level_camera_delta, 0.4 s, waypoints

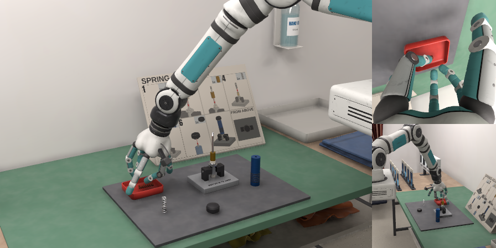R -136 596 1282, -37 92 13, -78 -38 51, 24, tips 0 -20 146, 99 -32 140, 11 16 146, -12 16 147, -97 -32 141. Camera 1417, -1 33 94, 100 2 0

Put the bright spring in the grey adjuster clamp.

R508476489500500499503t500499500i513496490m501501500r499501500l485495489
